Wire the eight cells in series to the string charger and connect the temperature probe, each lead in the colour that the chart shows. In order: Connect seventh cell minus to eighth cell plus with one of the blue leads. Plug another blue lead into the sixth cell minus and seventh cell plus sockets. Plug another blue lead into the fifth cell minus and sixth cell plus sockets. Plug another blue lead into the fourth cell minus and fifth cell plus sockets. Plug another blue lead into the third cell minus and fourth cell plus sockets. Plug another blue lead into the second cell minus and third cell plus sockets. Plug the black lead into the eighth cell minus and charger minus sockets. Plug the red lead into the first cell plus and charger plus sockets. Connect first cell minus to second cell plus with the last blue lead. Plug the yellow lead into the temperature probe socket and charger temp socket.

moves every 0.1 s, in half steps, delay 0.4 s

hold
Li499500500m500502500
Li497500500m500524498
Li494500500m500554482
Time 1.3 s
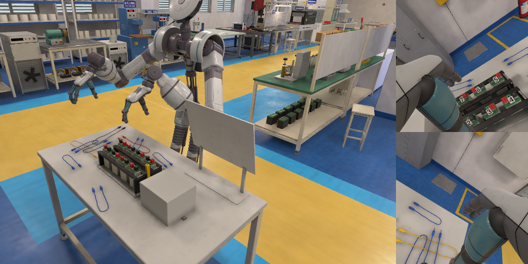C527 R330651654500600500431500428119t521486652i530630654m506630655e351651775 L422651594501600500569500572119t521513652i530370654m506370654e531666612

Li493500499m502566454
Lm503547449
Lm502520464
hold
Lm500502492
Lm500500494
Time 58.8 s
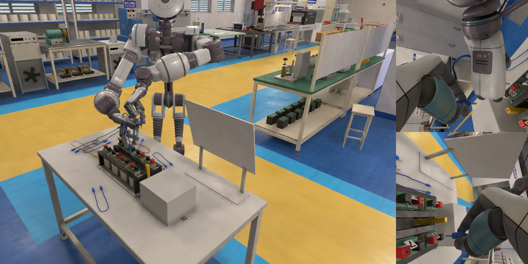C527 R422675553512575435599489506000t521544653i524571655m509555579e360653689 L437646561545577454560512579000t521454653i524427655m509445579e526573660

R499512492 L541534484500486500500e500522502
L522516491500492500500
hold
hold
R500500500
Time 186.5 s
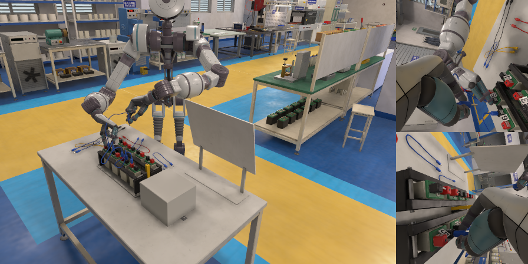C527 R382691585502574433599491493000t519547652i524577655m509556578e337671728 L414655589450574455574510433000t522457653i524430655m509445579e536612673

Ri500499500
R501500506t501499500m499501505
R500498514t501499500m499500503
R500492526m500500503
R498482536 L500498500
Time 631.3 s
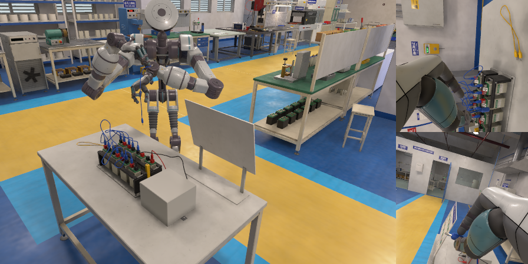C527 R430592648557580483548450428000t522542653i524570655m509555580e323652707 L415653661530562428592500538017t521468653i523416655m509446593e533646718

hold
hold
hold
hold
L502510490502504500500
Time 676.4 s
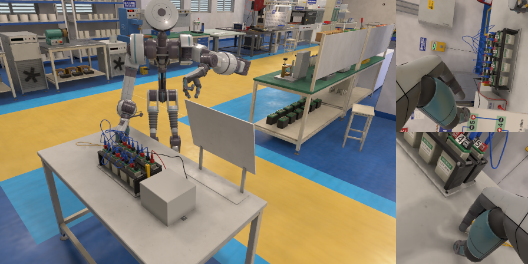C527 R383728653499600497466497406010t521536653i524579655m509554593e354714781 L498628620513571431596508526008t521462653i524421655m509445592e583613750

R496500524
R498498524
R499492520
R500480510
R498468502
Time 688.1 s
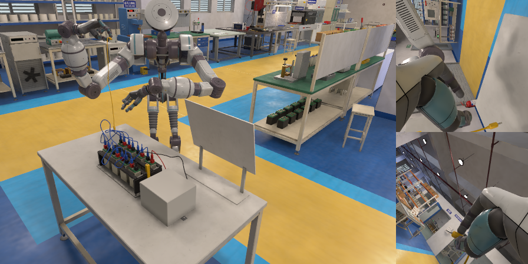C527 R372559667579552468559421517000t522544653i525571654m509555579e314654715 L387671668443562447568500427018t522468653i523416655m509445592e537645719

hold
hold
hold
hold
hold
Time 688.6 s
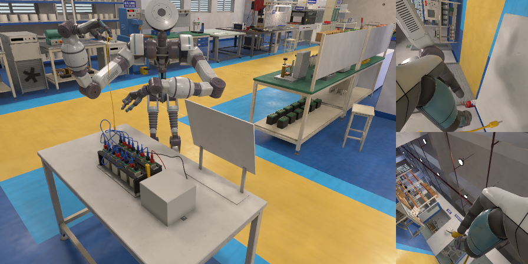C527 R372559667579552468559421517000t522544653i525571654m509555579e314654715 L387671668443562447568500427018t522468653i523416655m509445592e537645719

hold
hold
hold
hold
hold
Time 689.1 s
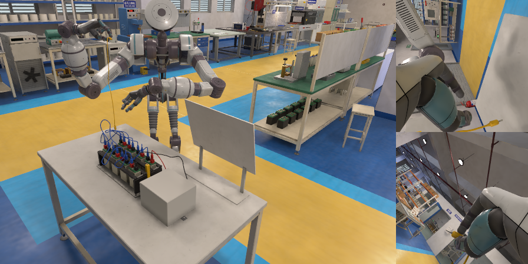C527 R372559667579552468559421517000t522544653i525571654m509555579e314654715 L387671668443562447568500427018t522468653i523416655m509445592e537645719

hold
hold
hold
hold
hold
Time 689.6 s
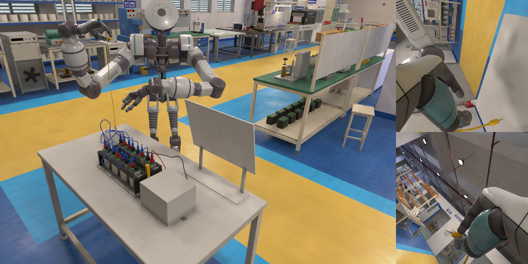C527 R372559667579552468559421517000t522544653i525571654m509555579e314654715 L387671668443562447568500427018t522468653i523416655m509445592e537645719

hold
hold
hold
hold
hold
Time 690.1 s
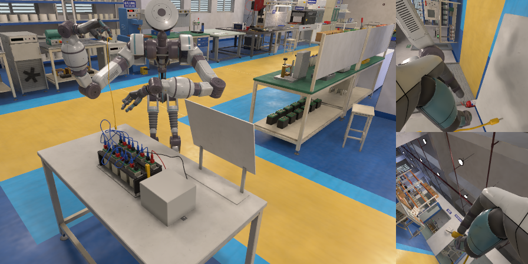C527 R372559667579552468559421517000t522544653i525571654m509555579e314654715 L387671668443562447568500427018t522468653i523416655m509445592e537645719

hold
hold
hold
hold
hold
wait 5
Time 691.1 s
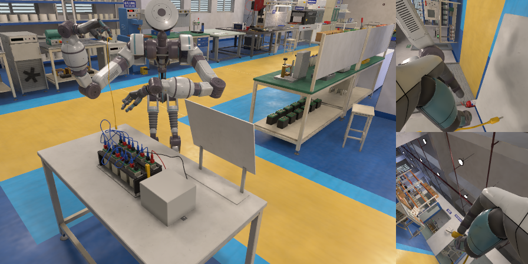C527 R372559667579552468559421517000t522544653i525571654m509555579e314654715 L387671668443562447568500427018t522468653i523416655m509445592e537645719

hold
hold
hold
hold
hold
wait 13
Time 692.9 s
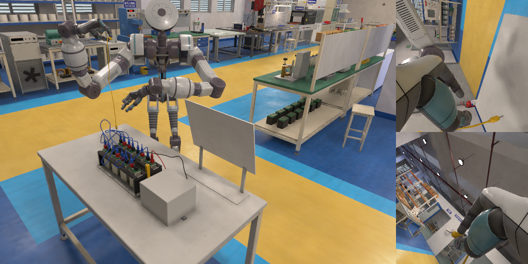C527 R372559667579552468559421517000t522544653i525571654m509555579e314654715 L387671668443562447568500427018t522468653i523416655m509445592e537645719

hold
hold
hold
hold
hold
Rt501512496i501489496
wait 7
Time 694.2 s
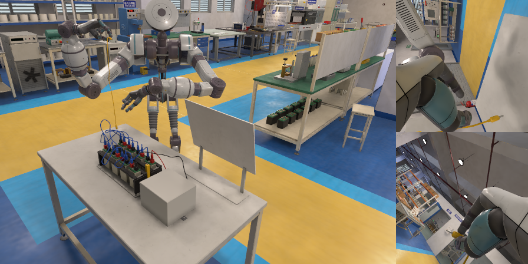C527 R372559667579552468559421517000t521544653i524571654m509555579e314654715 L387671668443562447568500427018t522468653i523416655m509445592e537645719

hold
hold
hold
hold
hold
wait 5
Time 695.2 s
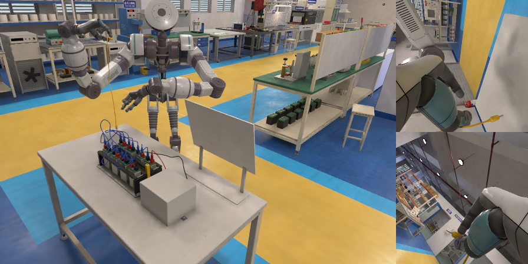C527 R372559667579552468559421517000t521544653i524571654m509555579e314654715 L387671668443562447568500427018t522468653i523416655m509445592e537645719

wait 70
Rt501511497i502488496
hold
hold
hold
hold
hold
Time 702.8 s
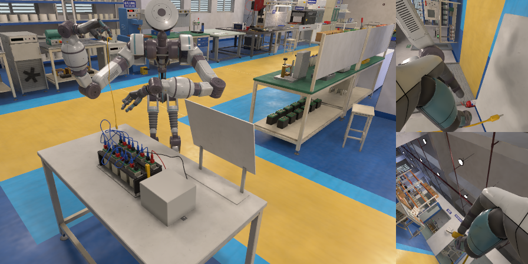C527 R372559667579552468559421517000t521544653i524571654m509555579e314654715 L387671668443562447568500427018t522468653i523416655m509445592e537645719

hold
hold
hold
hold
hold
hold
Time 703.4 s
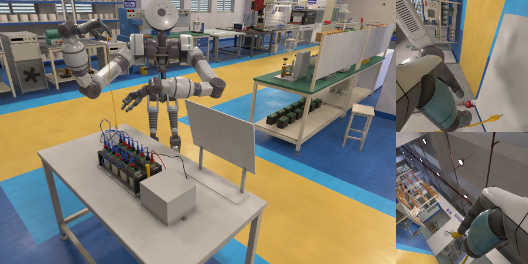C527 R372559667579552468559421517000t521543653i524571654m509555579e314654715 L387671668443562447568500427018t522468653i523416655m509445592e537645719

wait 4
L495512493502500498500
L490526484507500495500
L485546471514500490500e463498480
L480560462518500487500e447498475
L475566457519500485500e437504473
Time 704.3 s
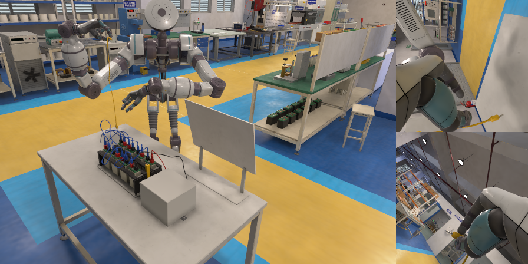C527 R372559667579552468559421517000t521543653i524571654m509555579e314654715 L387671668443562447568500427018t522468653i523416655m509445592e537645719

L474564459516500486500e435506475
L473550465512500490500e442504480
L475534469507500495500e454504486
L476524476
L479520480
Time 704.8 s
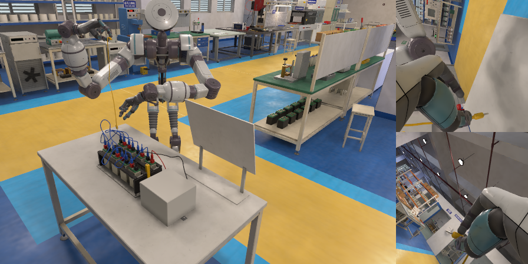C527 R372559667579552468559421517000t521543653i524571654m509555579e314654715 L383683661448573455568503427018t522468653i523416655m509445592e526646715

L483510483
L488508488
hold
L498502500
hold
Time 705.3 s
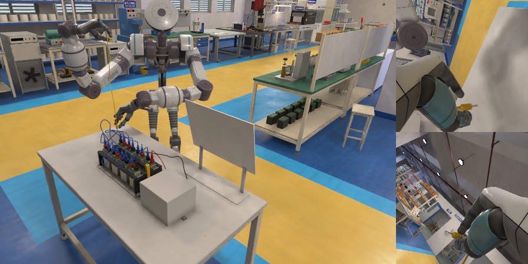C527 R372559667579552468559421517000t521543653i524571654m509555579e314654715 L377693653451578460568505427018t522468653i523416655m509445592e514648711

hold
hold
hold
hold
hold
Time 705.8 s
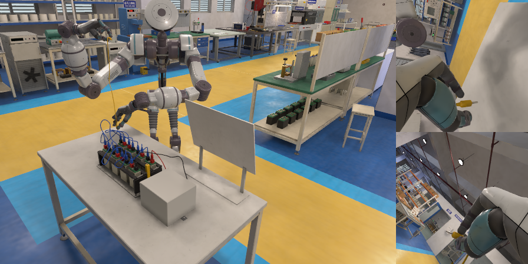C527 R372559667579552468559421517000t521543653i524570654m509555579e314654715 L375694652452578460568505427018t522468653i523416655m509445592e512649711

hold
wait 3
Rt502513496
hold
hold
hold
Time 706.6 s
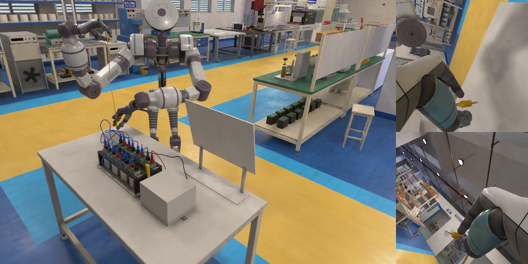C527 R372559667579552468559421517000t521543653i524571654m509555579e314654715 L375694652452578460568505427018t522468653i523416655m509445592e512649711

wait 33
Rt503513497i502489497 Li500501500
L502502500t500497500i501504500
hold
Li500504500
Lt499497500i500504500
Li500504500
Lt500497500i501504500
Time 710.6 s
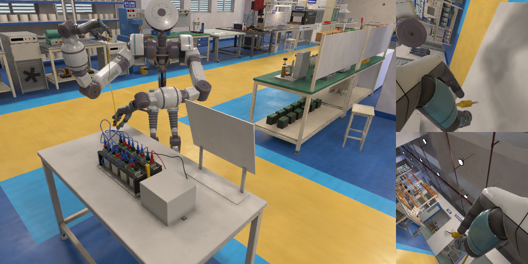C527 R372559667579552468559421517000t521544653i525571655m509555579e314654715 L375694652452578460568505427017t522468653i523417655m509445592e512649711

Lt500497500i500504500
Li500504500
Lt500497500i500504500
Li501504500
Lt500497500i501504500
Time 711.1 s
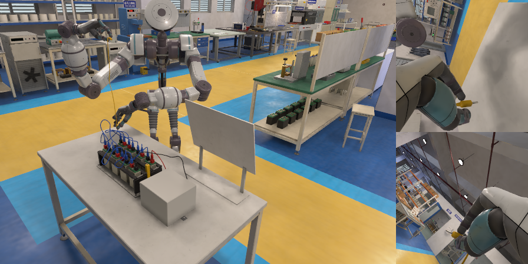C527 R372559667579552468559421517000t521544653i525571655m509555579e314654715 L375694652452578460568505427009t521464653i524423655m509445592e512649711

Lt500497500i501505500
Lt500501500i500501499
Lt500496499i500505498m500501499
Lt501491497i501509496m500501496
Lt502487496i502511496
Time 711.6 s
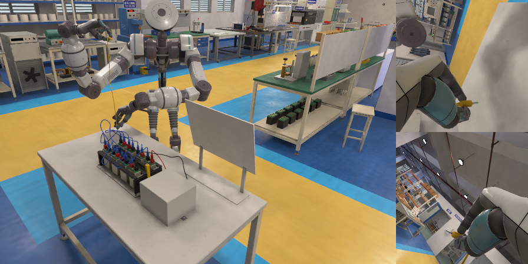C527 R372559667579552468559421517000t521544653i525571655m509555579e314654715 L375694652452578460568505427003t522460653i525429655m509445592e512649711

Lm500500496
Lm500500496
Lm500500496
Lm500500496
Lm500500496
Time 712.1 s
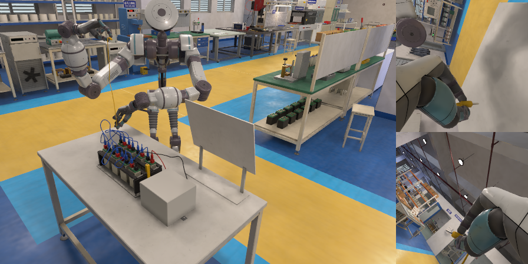C527 R372559667579552468559421517000t521544653i525571655m509555579e314654715 L375694652452578460568505427000t521459652i525431654m509446589e512649711

hold
Lm500500497
hold
Lm500499498
hold
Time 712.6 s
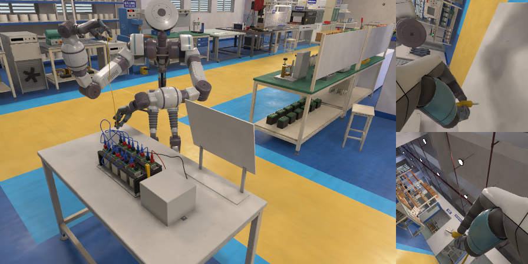C527 R372559667579552468559421517000t521544653i525571655m509555579e314654715 L375694652452578460568505427000t521458652i525431654m509446583e512649711

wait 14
R490508496498502502500 L510488504500498500500
R477520494495502505500 L521474508
R455540489492504509500 L542452513500494500500
R438556484490504513500 L560436518500492500500e571466510
R428566480487504516500 L569422522500492502500e583458514
R425568477487506520500 L571416524500492502500e583456516
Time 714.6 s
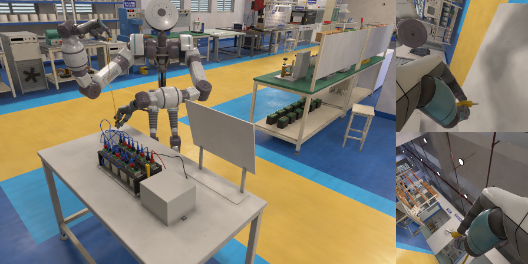C527 R371560666579552466559422518000t521544653i525571655m509555579e314655715 L376693652452578459569505428000t521458652i525431654m509445579e513649711

R429576478486506522500 L567412521500490502500e576456517
R435580479486506522500 L560406520500490502500e568452515
R448586481486506522500 L546398518500490502500e555448511
R458590483484508524500 L534394516500490502500e542444505
R466594486484508526500e465526567 L526388512500488502500e534440502
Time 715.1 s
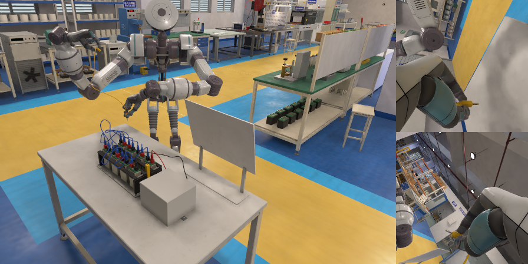C527 R355574662572556458568430522000t521544653i525571655m509555579e309659722 L391677657454577456573504432000t521458652i525431654m509445579e531640714

R468596487484508526500e462524573 L524390512500488502500e530438501
R471596489484506526500e480530562 L520388513500488502500e526438500
R478596488482506523500 L516388511500488502500e518436499
R491596490482504523500 L503390507500488502500e505434493
R505596493482500523500 L489390502499488504500e494430487
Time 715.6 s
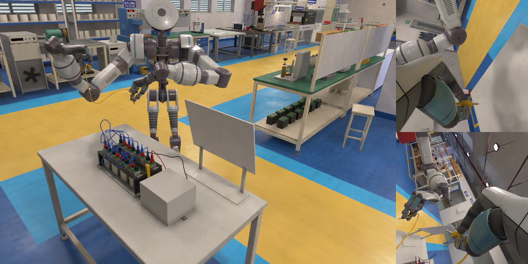C527 R341600656555562444583450527000t521544653i525571655m509555579e305666734 L403647661458576449581505441000t521458652i525431654m509445579e545626717

R513598496482498521500 L477390502499488504500e483428481
R517600497482498521500 L473388502498488502500e477428480
R517598497482498521500 L471386501498488502500e471424481
R518596499482496521500 L471388501498488502500e470422485
R526594500485498520500 L467396501499488504500t503489497i501510497m500499499e466426486
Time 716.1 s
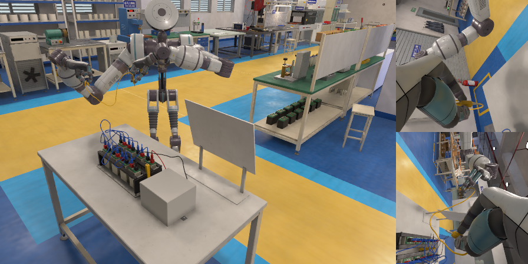C527 R337623653542561433591471531000t521544653i525571655m509555579e305677748 L405621663462574445586507450000t521458652i525431654m509445579e548608715

R532586501487500516500 L462400498497488504500e460428485
R544574505492504511500 L450414494498490502500e446436481
R555562509495508505500 L439430490498492502500e438442480
R565552511498512502500 L429438486498494502500e432444481
R567552513500512502500 L429444486498494502500e428450482
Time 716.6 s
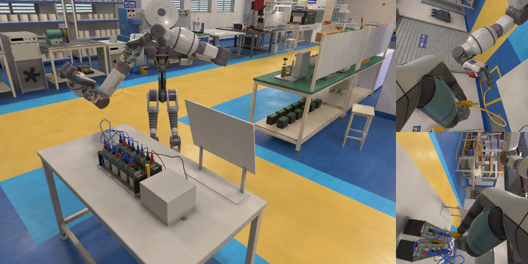C527 R343651652532556423593495536000t521544653i525571655m509555579e312690760 L397589663467573440591508460000t522458652i524431654m509444579e541588711

R567546513500512500500 L431444489500494502500e431452487
R561542512500510500500 L437450490500494502500e435458489
R547532510500508500500 L453464492498496502500e454468494
R530520505t501509497i501491497 L471478493
R516508503500502498500t500503499i500497499 L487488496498498502500
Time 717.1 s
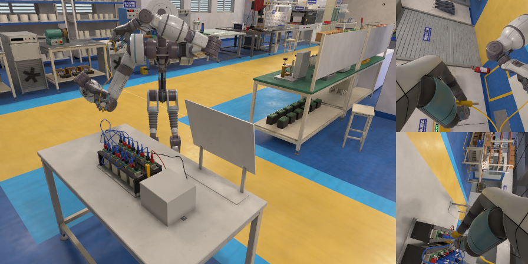C527 R358666654523554419596500528000t521544653i525571655m509555579e324701772 L380571660471572437594508467000t522458652i524431655m509444578e524573706

Rt500499500i500501500
R500500500500500500500
Rt500499500i500501500
hold
Rt501497500i500503500m500500502
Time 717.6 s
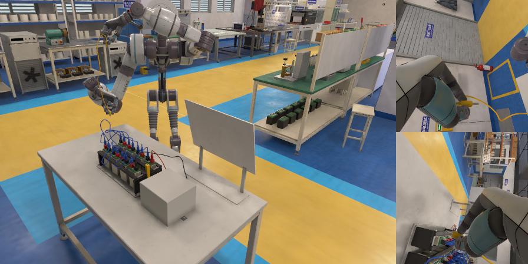C527 R366672656519554418597500522000t521543653i524572655m509555579e332706778 L371564658473572436595509469000t522458652i524431655m509444578e513565704

Rt500495500i499505500
Rm500499509
Rm500499505
Rm500497506
Rm500498505
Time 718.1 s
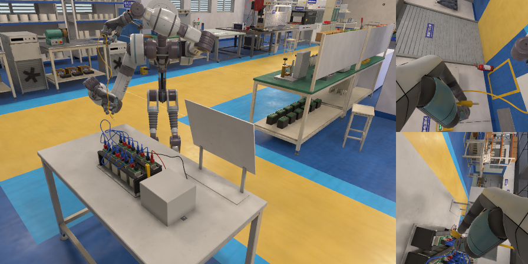C527 R366672656519554418597500522002t521542653i524574655m509555579e332706779 L371564658472572436595509469000t522458652i524431655m509444578e513565704

hold
hold
Ri500501500m500501502
R499496504t500496500i499505500
R498492510t500494500i499506500m500501502
